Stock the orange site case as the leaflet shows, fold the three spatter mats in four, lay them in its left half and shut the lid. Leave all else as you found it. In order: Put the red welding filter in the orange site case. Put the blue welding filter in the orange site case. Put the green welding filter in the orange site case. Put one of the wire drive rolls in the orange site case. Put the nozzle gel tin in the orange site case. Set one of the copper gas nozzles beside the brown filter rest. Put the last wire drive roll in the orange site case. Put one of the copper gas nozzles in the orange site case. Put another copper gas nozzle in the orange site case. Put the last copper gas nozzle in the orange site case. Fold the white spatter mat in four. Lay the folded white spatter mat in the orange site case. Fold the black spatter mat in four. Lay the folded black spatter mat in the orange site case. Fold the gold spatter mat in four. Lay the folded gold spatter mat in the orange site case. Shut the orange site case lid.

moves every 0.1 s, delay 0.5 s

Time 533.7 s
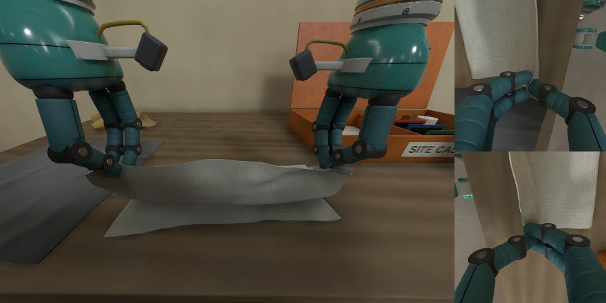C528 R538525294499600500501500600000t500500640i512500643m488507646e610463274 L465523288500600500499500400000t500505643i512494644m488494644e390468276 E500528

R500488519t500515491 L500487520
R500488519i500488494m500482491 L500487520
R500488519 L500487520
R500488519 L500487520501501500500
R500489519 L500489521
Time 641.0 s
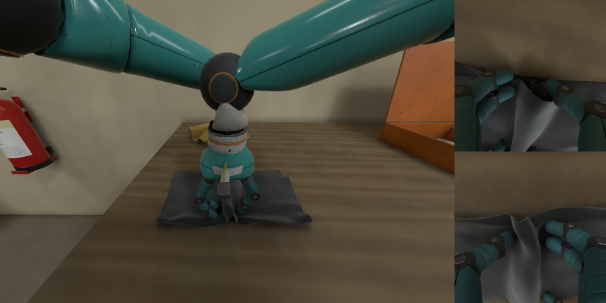C528 R500561303500600504400500501037t500472646i512526646m488526646e566474283 L500561338499600499600501509037t500527645i512472646m488473646e457484281 E500528

R501504499t500502501i500495500m500497500 Lt500489496i500510497m500510498
R501504499t500497503i500499501m500501501 L500503500t500499501i500503500m500503500
R501505499t500495504i500501502m500502502 L500504500t500504504i500498502m500499502
Ri500502502 L500505500t500505504i500496502m500498502
Rt500496502m500502502 Lt500505503i500497502
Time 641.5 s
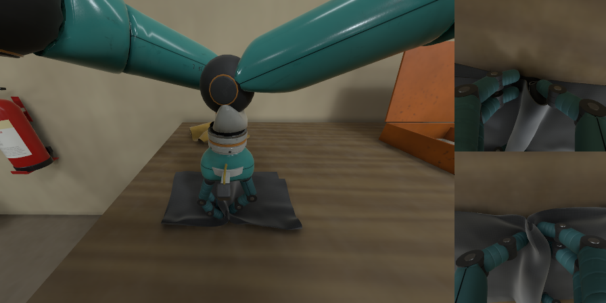C528 R500562303500600504400500501005t500492639i512515643m488512643e566474283 L500561338499600498600501509013t500512641i512482645m488482644e457484281 E500528

R501507499t500496502i500503502 L500506500t500505503m500497503
Rt500500501i500500501m500499501 Lt500502502i500501501m500500502
Rt500505499i500496500m500496499 Lt500497499i500504499m500503500
R502506500t500508497i500495499m500494498 Lt500496499i500505499m500504500
Rt500506498m500495499 Lt500498500i500503499m500502500
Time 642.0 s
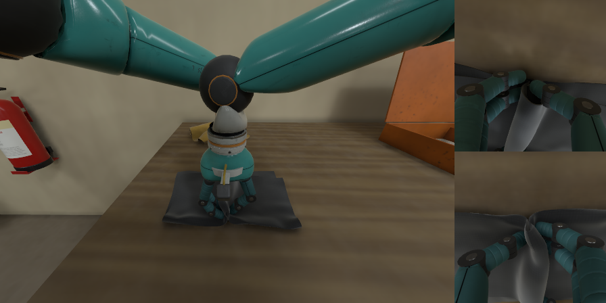C528 R500562303500600504400500501007t500489642i512513644m488513644e566474283 L500561338500600499600500509005t500508641i512486644m488487643e457484281 E500528

Rt500511495i500491498m500491497 L500505500t500493498i500506498m500507499
R502505499t500517491i500486495m500486494 Lt500485492i500512495m500514495
Rt500517491i500486495m500486494 L500505500t500483491i500513494m500515494
Rt500517491i500486495m500486494 Li500510496m500515495
Lt500486492
Rt500517491 Lt500486492m500515495
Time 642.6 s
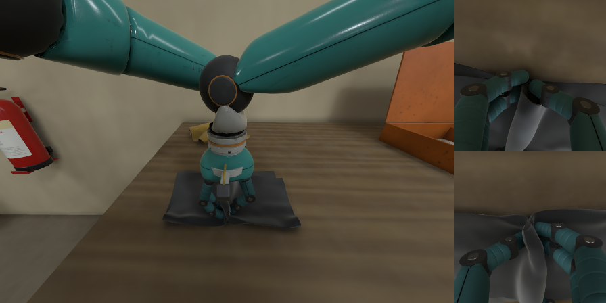C528 R500562303500600504400500501003t500491642i512512644m488511644e566475283 L500561338500600499600500508001t500507642i512490644m488488644e457484281 E500528

Rm500485494 Lt500485492i500508497
Ri500485494
Li500508496
Lt500485491m500516494
Lt500484491i500509496
L500502500
L500498500
L500497500t500488493i500506497m500513495
Lt500503499i500494501m500500499
Lt500520503i500480503m500487501
Lt500525504i500478503m500482502
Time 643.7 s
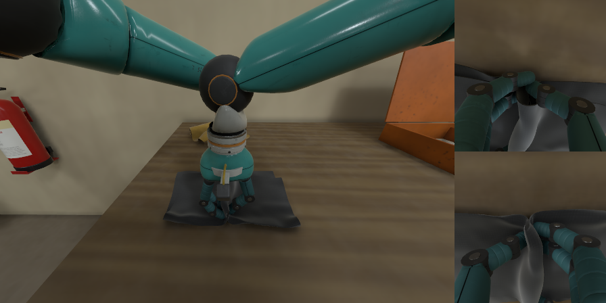C528 R500562303500600504400500501001t500492642i512510644m488510644e566474283 L501561338500600499600500508000t500503641i512497642m488490644e457484281 E500528

Lt500524504i500481503m500482503
L500501500t500512501m500490501
Lt500504500
Lm500499500
Lt500499500
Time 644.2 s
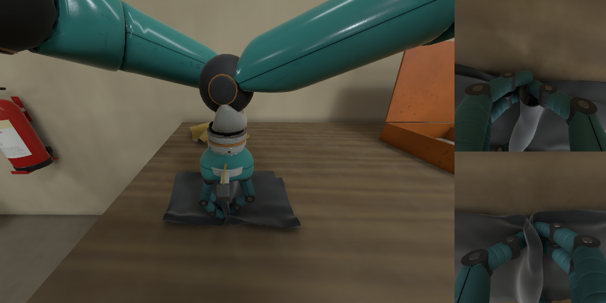C528 R500561303500600504400500501001t500492642i512510644m488510644e566474283 L501560338500600499600500508001t500508642i512491644m488488644e456483281 E500528

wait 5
L500502500
hold
hold
hold
L501499499t500503500i500496500m500496500
L501497497t500504500i500495500m500495500
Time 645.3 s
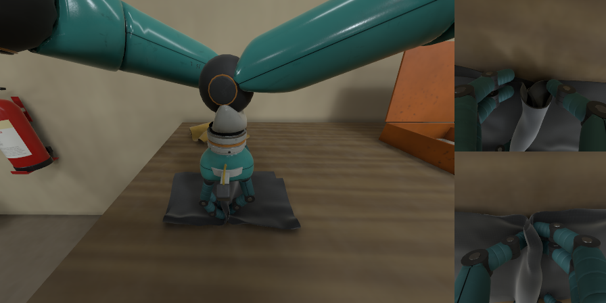C528 R500562303500600504400500500001t500492642i512510644m488510644e566474283 L501560338500600499600500508040t500529645i512473647m488472647e456483281 E500528

L501497494499502500500i500496500
L500499492498503500500m500498500
L500500492497504499500
L500501492497504499500
L501501492498503500500
L501501493498503500500
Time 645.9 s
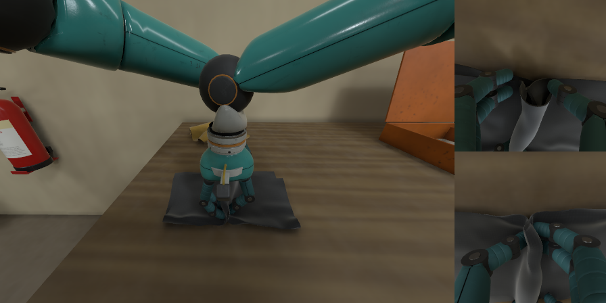C528 R500562303500600504400500500001t500492642i512510644m488510644e566474283 L501560337500600499600500508044t500531645i512470647m488470647e455483281 E500528

L500500495498502500500
L500500497
L500501499499501500500
L500501500
L500501500500500500500
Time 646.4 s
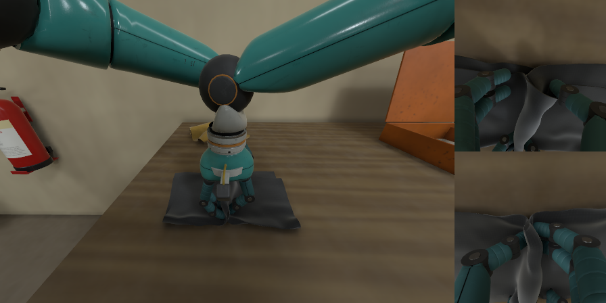C528 R500562303500600504400500500001t500492642i512510644m488510644e566474283 L501559333500600495600500502048t500533645i512468647m488468647e452483282 E500528

L500500500
hold
Li500501500m500501500
L500502500t500495499i500504499m500504499
L500503500t500491498i500508498m500507498
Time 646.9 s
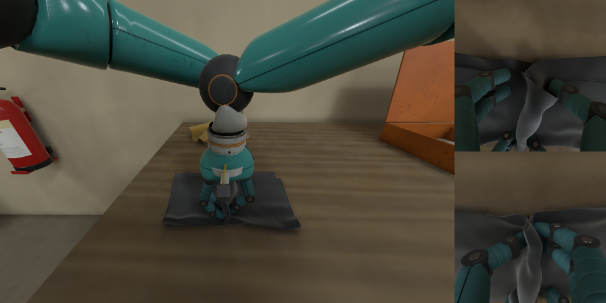C528 R500562303500600504400500501001t500492642i512510644m488510644e566474283 L501559331500600493600500499048t500533645i512468647m488468647e451483282 E500528

L500503500t500488497i500509498m500509498
Lt500493499m500506499
Li500503500m500503500
Lt500500501m500501501
Lt500501501i500500501m500500501
Lt500502501
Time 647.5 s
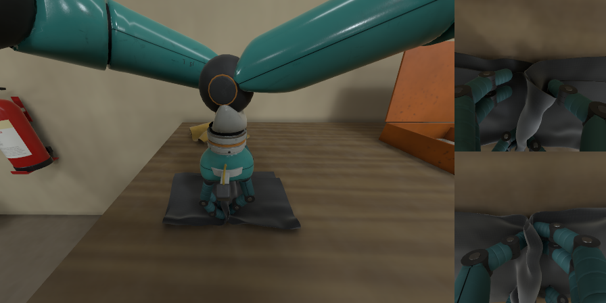C528 R500562303500600504400500501001t500492642i512510644m488510644e566474283 L501560331500600493600500500044t500531645i512470646m488470646e451483282 E500528

hold
Lt500501501m500499501
Lt500499500i500501500m500501500
Lt500490497i500508498m500507498
Lt500481493i500515496m500515496
Lt500477490i500519494m500519494
Lt500482492i500516495m500516495
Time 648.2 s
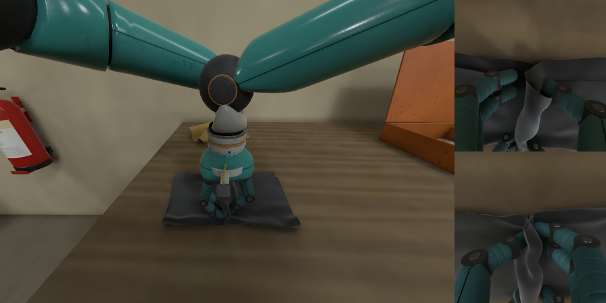C528 R500562303500600504400500501001t500492642i512510644m488510644e566474283 L501560331500600493600500500031t500524645i512477646m488476646e451483282 E500528

Lt500488495i500512496m500512496
Lt500489496i500511497m500511497
Lt500488495i500512496
Lt500487495m500512496
Lt500486494i500513495
Li500514494m500513494
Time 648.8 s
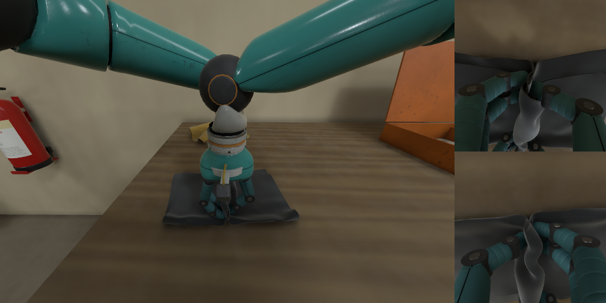C528 R500562303500600504400500500001t500492642i512510644m488510644e566474283 L501560331500600493600500500000t500507639i512491642m488490642e451483282 E500528

Lt500485493i500515494m500514494
hold
R502505500 Lt500485492
R502502500 L500497501i500516493m500515493
R502498499 L500493501t500484492
R502491500 L500488501
R501485500501500500500 L500485500t500484491i500516493m500515493
R499483500t500518491 L501483499t500484491i500517492m500516493
R499484499t500518490 L500484499
R500484500m500485493 L500484500
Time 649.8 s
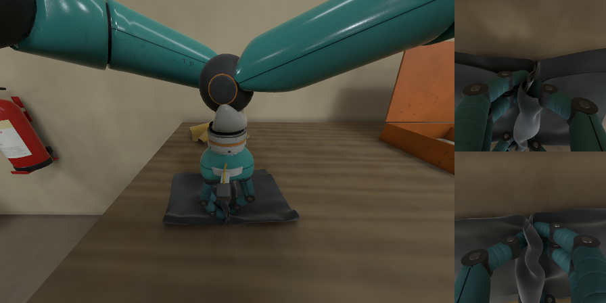C528 R500561303500600504400500500001t500492642i512510644m488510644e566474283 L501560331500600493600500500000t500506641i512491645m488491644e451483282 E500528

R500484500t500518490i500485493m500484493 L500484500
R500483500 L500484499
R500484500 L500485500
R500486500500500500500 L500486500
R500488500 L500489499
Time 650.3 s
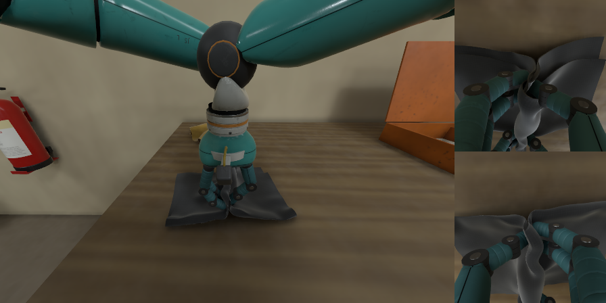C528 R500554303500600505400500500000t500492642i512510644m488510645e568470283 L501551331500600493600500500000t500505642i512491645m488492645e448478283 E500528

R500491500 L500491500
R500494499 L500494500
L500497500
hold
hold
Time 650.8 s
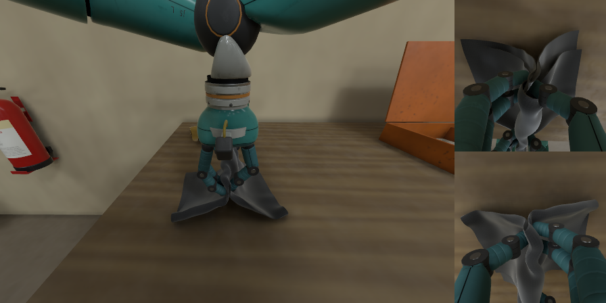C528 R500545303500600505400500500000t500492642i512510644m488510645e569465283 L501542331500600493600500500000t500505642i512491645m488492645e447473284 E500528

Li500517492
hold
Lt500483490
R500496500e499494500 L500497501
R500490501501500500500 L500490502
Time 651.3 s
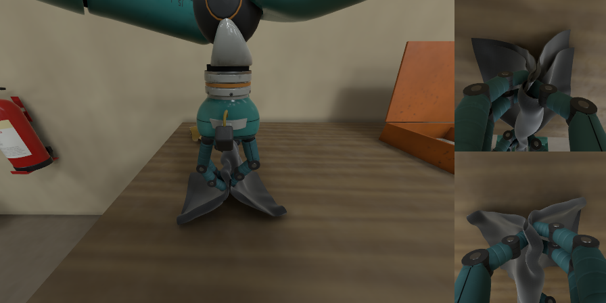C528 R500542303500600505400500500000t500492642i512510644m488510645e569463283 L501540331500600493600500500000t500505642i512491645m488492645e446472284 E500528

R500481501 L500481503499500500500
R500474501 L500474504
R500468501501500500500 L500469504499500500500
R500467501 L500467505
R501470501501498500500 L499470505499499500500
R502476501501496500500 L498476504500496500500
R504482501501494500500 L497482503501493500500
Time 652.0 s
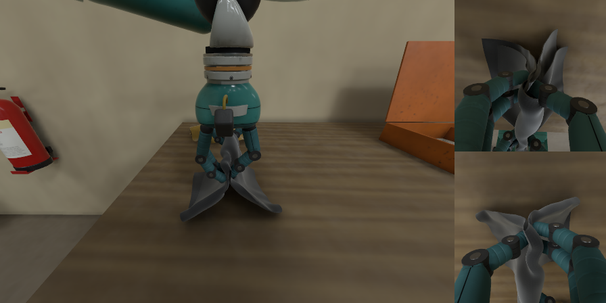C528 R500536303500600506400500500000t500492642i512510644m488510645e570460283 L501534332500600492600500500000t500505642i512491645m488492645e447469284 E500528

R505487502501491500500e507490497 L496487503501491500500
R506490502501489500500 L495490502501489500500
R507491502501489500500 L495491501502488500500
R507491503502489500500 L495491502502489499500
R506491503502488499500 L495491501502489499500
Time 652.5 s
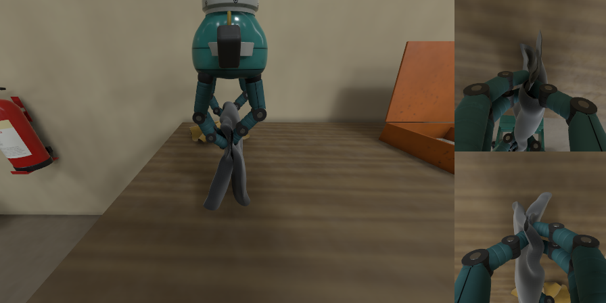C528 R501521304500600508400500496000t500492642i512510644m488510645e572451281 L500519334500600492600500504000t500505642i512491645m488492645e449461284 E500528

R506491503502489499500 L495491501502488500500
R507490503502489500500 L495491501502488500500
R507491504502489500500 L495491501501489500500
R507491504501489499500 L495491500501489499500
R506491504501489499500 L495491500502488499500
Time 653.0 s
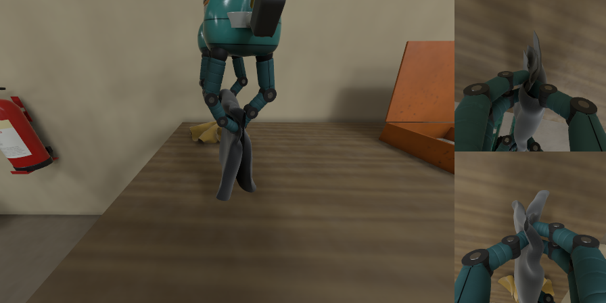C528 R504515306498599511403501476000t500492642i512510644m488510645e576448280 L498513335502600495597499523000t500505642i512491645m488492645e445458284 E500528

R506491505502489499500 L495491499502488499500
R506491505502489499500 L495491499502489499500
R506490505502488499500 L496491499501489499500
R506490505502488499500 L496491499501489499500
R506491506502489499500e505494496 L496491498501489499500
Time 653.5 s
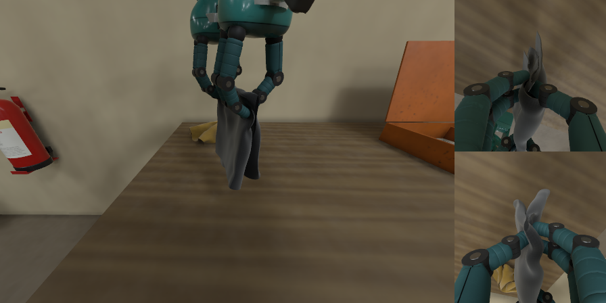C528 R508511308497599513409503459000t500492642i512510644m488510645e580446278 L496508335504600498591497541000t500505642i512492645m488492645e439454284 E500528

R505491506502489499500e505494496 L496491498502489499500
R505492505502489499500e505496497 L496492498502489499500
R505495505501489499500 L496496498501489499500
R505497507501489499500 L497498498501489499500
R505499507502489499500 L498499498502489498500
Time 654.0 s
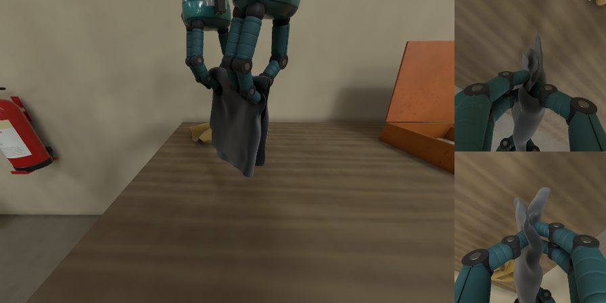C528 R511505311496599516422507438000t500492642i512510644m488510645e583445277 L493503334506600503579494561000t500505642i512492645m488492645e434451283 E500528

R505500506502489498500 L497500498502489498500
R504500506502489498500 L497500497501489499500
R504500507502489499500 L497500497501488499500
R504500508502489499500 L498500497502489498500
R504500507502489498500 L498500497502489498500
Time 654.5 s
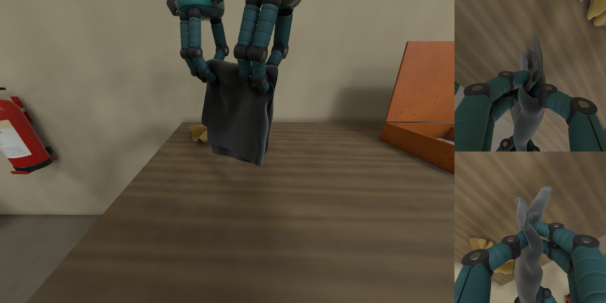C528 R514502314494598518436510424000t500492642i512510644m488510645e586443276 L491500333507599508564490576000t500505642i512492645m488492645e429449282 E500528

R503500507502489498500 L498500496501489498500
R503500507502489498500 L498500496501489498500
R504500508502489498500 L499500496501489498500
R503500508502489498500 L499500497502489498500
R502500508502489498500e500498499 L499500497502489498500
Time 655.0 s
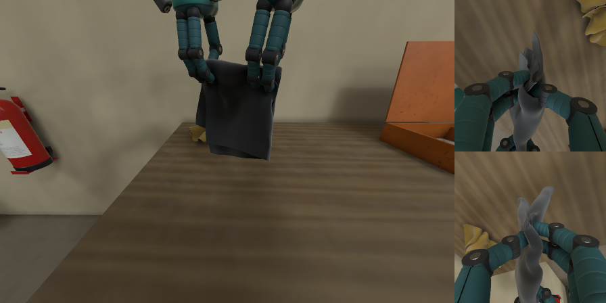C528 R516502318493598520454515413000t500492642i512510644m488510645e587445275 L490500332508599513546485587000t500505642i512492645m488492645e424448281 E500528

R502500507502489498500 L500500496501489498500
R502499508502489498500 L500500496501489498500
R502501508502489498500 L500500496502489497500
R501500507502490498500 L500500496502490497500
R501499506502491498500 L500500496501491498500
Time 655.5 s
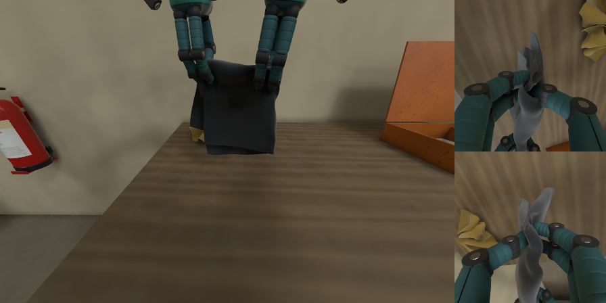C528 R518502322493597522474519405000t500492642i512510644m488510645e588446275 L489500330509598518526480594000t500505642i512492645m488492645e421447280 E500528

R501500505501493498500 L500500497501493499500
R501501504501495499500 L500499499501495499500
R501500502500497499500 L500500499500497499500
hold
hold
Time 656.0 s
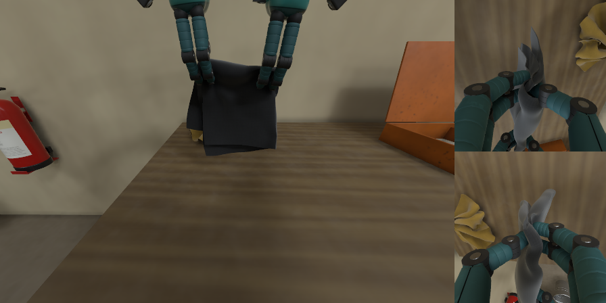C528 R519502326492597523492523403000t500492642i512510644m488510645e588446275 L489500328509597522508477597000t500505642i512492645m488492645e418447279 E500528

hold
hold
hold
L500499500
L500498500
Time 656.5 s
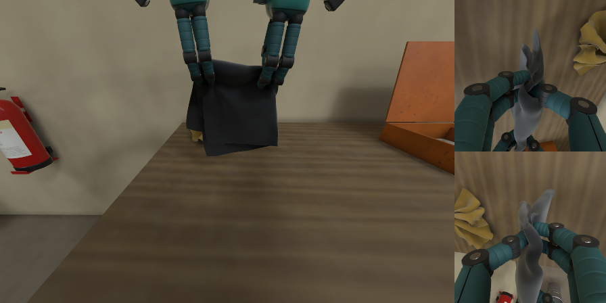C528 R519502327493597524501524403000t500492642i512510644m488510645e587446276 L489501328509597524499476597000t500505642i512492645m488492645e417446279 E500528

hold
hold
hold
hold
hold
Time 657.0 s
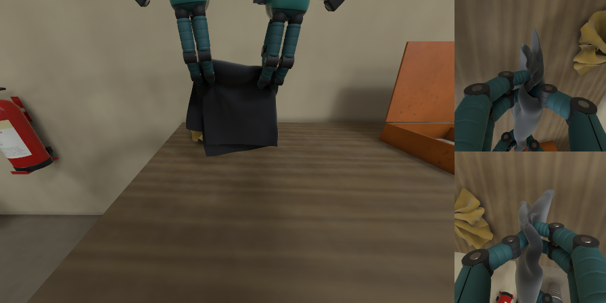C528 R519502327493597524501524403000t500492642i512510644m488510645e587446276 L489500328509597524499476597000t500505642i512492645m488492645e417446279 E500528

hold
hold
hold
hold
R503497502 L503497502
